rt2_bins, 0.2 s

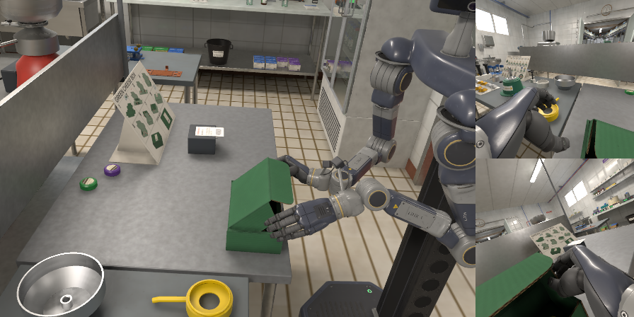R 456 -96 121, 94 18 -29, 28 -89 35, 0, tips 15 39 124, 21 56 126, 4 49 125, -12 45 121, -28 50 109. L 455 205 176, 61 -33 -71, -71 -63 -32, 73, tips 15 -3 124, 21 -90 125, 4 -91 125, -13 -91 121, -27 -89 109. Base. Camera 628 972 840, -6 -85 -53, -100 3 6

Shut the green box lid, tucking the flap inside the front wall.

0 128 128 128 128 128 128 254 128 128 128 128 128 128 128 128 128 128 128 128 128 128 128 133 124 138 143 144 110 63 128 128 128 128 128 128 128 128 128 128 128 128 128 128 128 128 128 128
